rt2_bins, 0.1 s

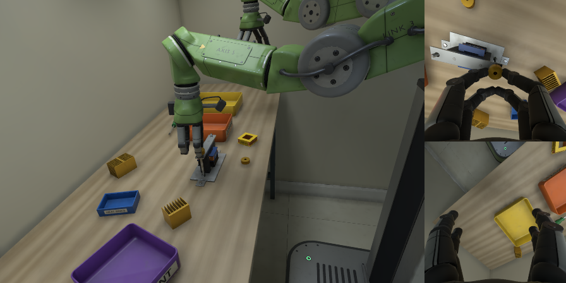R 408 -431 229, 0 0 -100, 55 84 0, 126, tips 18 -74 147, 18 74 147, -18 74 147, -18 -74 147. L 476 99 95, 6 2 -100, -27 96 0, 18, tips 18 17 146, 18 -17 147, -18 -5 143, -18 6 142. Base. Camera 212 621 435, 32 -81 -49, -95 -31 -11

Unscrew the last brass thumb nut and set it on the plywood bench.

0 128 128 128 128 128 128 0 128 128 128 128 128 128 128 128 128 128 128 128 126 130 128 128 127 172 249 128 128 128 128 128 128 128 128 128 128 128 128 128 128 128
